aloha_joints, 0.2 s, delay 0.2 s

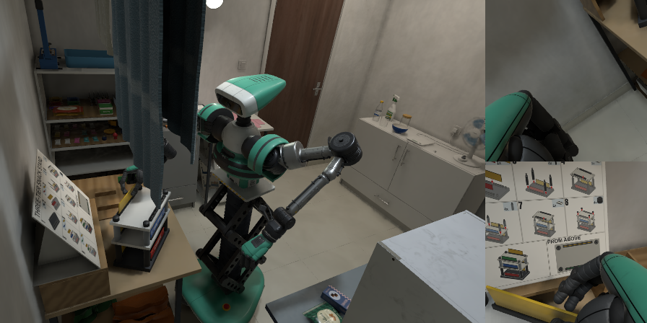R joints 87 40 -87 120 35 -93 135, 517 -66 269, 42 34 -84, 69 -72 5, 14, tips 15 33 125, 24 62 125, 6 61 125, -10 41 61, -22 40 55. L joints 38 131 -70 136 100 -11 -4, 292 421 175, 1 1 -100, -99 17 -1, 0, tips 21 -44 80, 18 -47 124, 6 -44 74, -10 -40 66, -22 -38 60. Torso joints 315. Base. Camera 891 955 1014, -60 -64 -47, -77 63 13
[0.665, 2.284, -1.228, 2.367, 1.741, -0.192, -0.067, 0.00, 0.021, -0.044, 0.080, 0.018, -0.047, 0.124, 0.006, -0.044, 0.074, -0.010, -0.040, 0.066, -0.022, -0.038, 0.060, 1.521, 0.691, -1.515, 2.094, 0.619, -1.620, 2.348, 0.14, 0.015, 0.033, 0.125, 0.024, 0.062, 0.125, 0.006, 0.061, 0.125, -0.010, 0.041, 0.061, -0.022, 0.040, 0.055, 0.315, 0.000, 0.000, 0.000]

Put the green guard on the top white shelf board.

[0.665, 2.284, -1.228, 2.367, 1.741, -0.192, -0.068, 0.00, 0.021, -0.045, 0.081, 0.018, -0.048, 0.125, 0.006, -0.044, 0.075, -0.010, -0.040, 0.067, -0.022, -0.038, 0.060, 1.546, 0.690, -1.478, 2.095, 0.660, -1.645, 2.322, 0.15, 0.015, 0.032, 0.125, 0.024, 0.062, 0.125, 0.006, 0.061, 0.125, -0.010, 0.041, 0.066, -0.022, 0.040, 0.059, 0.315, 0.000, 0.000, 0.000]
